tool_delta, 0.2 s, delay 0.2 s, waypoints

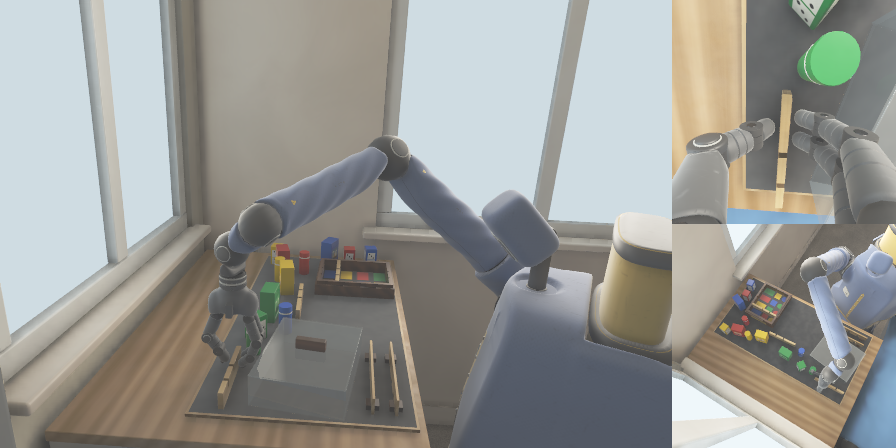R -209 621 936, 0 100 1, 100 0 -1, 22, tips 0 -23 176, 15 22 178, -15 22 178. Base. Camera 672, 1 30 95, 100 -4 0

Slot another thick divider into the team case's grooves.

R500500502500500501488t500506500i500493500m500493500 B500500500
